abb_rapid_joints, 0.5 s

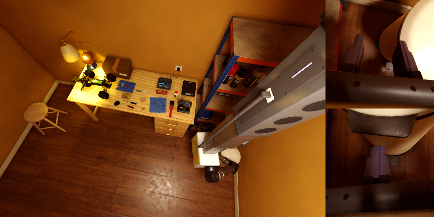R joints 61 -11 -137 97 -164 97 140, 316 75 324, 76 -1 -64, -1 -100 0, 0. L joints -2 5 -2 119 12 -77 -4, 473 215 433, 64 -16 -75, -19 -98 5, 47. Torso joints 118. Base. Camera -464 -269 2287, 3 44 -90, 100 0 3
T_ROB_R: MoveAbsJ [60.7,-11.1,-136.8,97.1,-164.1,96.6,140.1], vmax, fine, tool0;
T_ROB_R: g_MoveTo 0.0;
T_ROB_L: MoveAbsJ [-1.7,4.8,-2.1,119.3,11.5,-76.6,-4.1], vmax, fine, tool0;
T_ROB_L: g_MoveTo 47.3;
Set_torso [117.6];
Set_base [0.0,0.0,0.0];

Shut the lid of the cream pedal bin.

T_ROB_R: MoveAbsJ [62.6,-13.3,-133.6,106.0,-160.8,106.0,140.7], vmax, fine, tool0;
T_ROB_R: g_MoveTo 43.8;
T_ROB_L: MoveAbsJ [-1.8,4.8,-2.1,119.4,11.5,-76.7,-4.1], vmax, fine, tool0;
Set_base [-0.2,0.0,0.0];
